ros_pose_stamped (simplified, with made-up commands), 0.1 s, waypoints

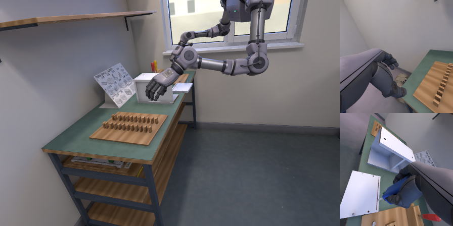R 423 -416 1029, 9 -10 -99, 72 69 0, 35, tips 15 20 124, 22 69 125, 5 70 125, -13 68 122, -32 64 110. L 540 432 1094, 42 -13 -90, -71 -66 -24, 65, tips 15 -6 124, 24 -87 125, 5 -87 125, -14 -86 122, -36 -87 109. Base. Camera 426 1240 1417, 7 -88 -47, -99 -2 -11
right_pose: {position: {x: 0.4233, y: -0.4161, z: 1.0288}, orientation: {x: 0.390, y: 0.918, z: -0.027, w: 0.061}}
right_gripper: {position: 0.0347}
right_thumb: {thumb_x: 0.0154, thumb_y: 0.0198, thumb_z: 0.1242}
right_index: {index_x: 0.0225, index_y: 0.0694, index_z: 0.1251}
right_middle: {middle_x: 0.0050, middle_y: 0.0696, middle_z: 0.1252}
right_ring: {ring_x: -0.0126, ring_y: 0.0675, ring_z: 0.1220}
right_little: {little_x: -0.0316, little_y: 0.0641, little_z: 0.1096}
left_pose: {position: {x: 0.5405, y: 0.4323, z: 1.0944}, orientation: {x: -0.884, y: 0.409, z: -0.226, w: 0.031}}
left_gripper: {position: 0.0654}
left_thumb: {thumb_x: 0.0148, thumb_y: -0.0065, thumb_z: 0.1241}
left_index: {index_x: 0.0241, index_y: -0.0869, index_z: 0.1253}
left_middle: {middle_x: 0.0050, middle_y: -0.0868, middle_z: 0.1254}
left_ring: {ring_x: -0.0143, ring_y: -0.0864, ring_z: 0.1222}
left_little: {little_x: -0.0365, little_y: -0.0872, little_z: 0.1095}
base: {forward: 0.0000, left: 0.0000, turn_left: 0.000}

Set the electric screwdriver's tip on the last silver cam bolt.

right_pose: {position: {x: 0.4316, y: -0.4701, z: 1.0359}, orientation: {x: 0.464, y: 0.881, z: -0.038, w: 0.084}}
right_gripper: {position: 0.0208}
right_thumb: {thumb_x: 0.0186, thumb_y: 0.0584, thumb_z: 0.1095}
right_index: {index_x: 0.0215, index_y: 0.0494, index_z: 0.1192}
right_middle: {middle_x: 0.0050, middle_y: 0.0537, middle_z: 0.1184}
right_ring: {ring_x: -0.0146, ring_y: 0.0631, ring_z: 0.1212}
right_little: {little_x: -0.0320, little_y: 0.0639, little_z: 0.1096}
left_pose: {position: {x: 0.5405, y: 0.4327, z: 1.0944}, orientation: {x: -0.885, y: 0.407, z: -0.224, w: 0.031}}
left_gripper: {position: 0.0646}
left_thumb: {thumb_x: 0.0149, thumb_y: -0.0066, thumb_z: 0.1242}
left_index: {index_x: 0.0241, index_y: -0.0871, index_z: 0.1253}
left_middle: {middle_x: 0.0050, middle_y: -0.0866, middle_z: 0.1253}
left_ring: {ring_x: -0.0144, ring_y: -0.0866, ring_z: 0.1224}
left_little: {little_x: -0.0370, little_y: -0.0872, little_z: 0.1089}
base: {forward: -0.0004, left: 0.0001, turn_left: 0.000}
